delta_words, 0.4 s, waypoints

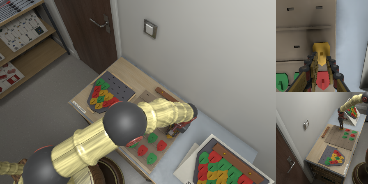R 218 975 238, -8 99 -9, 76 0 -65, 20. Base. Camera 1042, 2 89 46, 100 -2 0

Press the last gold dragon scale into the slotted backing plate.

R right 1 down 5 tipaway 0 B500500500
